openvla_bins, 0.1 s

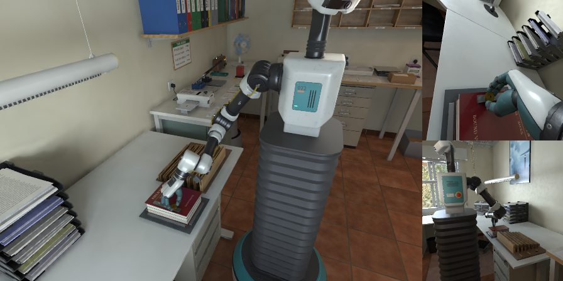R -166 288 1032, 4 86 51, -84 30 -45, 17, tips 14 30 124, 25 62 125, 6 62 125, -10 43 56, -22 41 51. Base. Camera 864, -4 -86 -51

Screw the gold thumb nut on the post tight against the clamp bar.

128 128 128 129 162 148 7 128 128 128 128 128 128 128 128 128 128 128 128 128 128 128 128 128 128
